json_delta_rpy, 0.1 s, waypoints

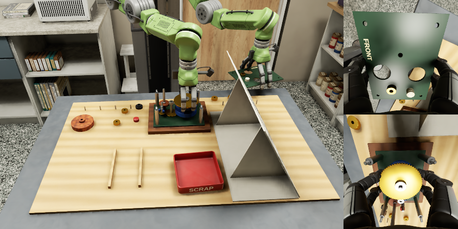R 558 52 88, -1 0 -100, 100 -9 -1, 67, tips 19 -43 146, 18 40 146, -18 43 146, -18 -44 146. L 395 383 66, 0 0 -100, 97 25 0, 126, tips 19 74 145, 18 -76 144, -18 -76 144, -18 73 145. Base. Camera 1405 -113 698, -78 10 -61, 14 99 -2

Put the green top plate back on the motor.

{"right": {"position": {"x": -0.8, "y": 0.7, "z": -5.5}, "rotation": {"roll": 0.0, "pitch": 0.0, "yaw": -0.2}, "grip": 0.42, "thumb": {"thumb_x": -1.9, "thumb_y": 29.4, "thumb_z": -5.9}, "index": {"index_x": 4.0, "index_y": -46.5, "index_z": -16.5}, "middle": {"middle_x": 4.0, "middle_y": -49.4, "middle_z": -17.0}, "ring": {"ring_x": 4.0, "ring_y": 51.1, "ring_z": -17.0}}, "left": {"position": {"x": -0.7, "y": -0.8, "z": 2.9}, "rotation": {"roll": 0.0, "pitch": 0.4, "yaw": -0.7}, "grip": 0.94, "thumb": {"thumb_x": -0.7, "thumb_y": -53.9, "thumb_z": 3.0}, "index": {"index_x": -1.0, "index_y": 65.0, "index_z": 2.0}, "middle": {"middle_x": -1.0, "middle_y": 69.9, "middle_z": 1.0}, "ring": {"ring_x": -1.0, "ring_y": -57.1, "ring_z": 3.0}}, "base": {"forward": -0.3, "left": 0.1, "turn_left": 0.0}}
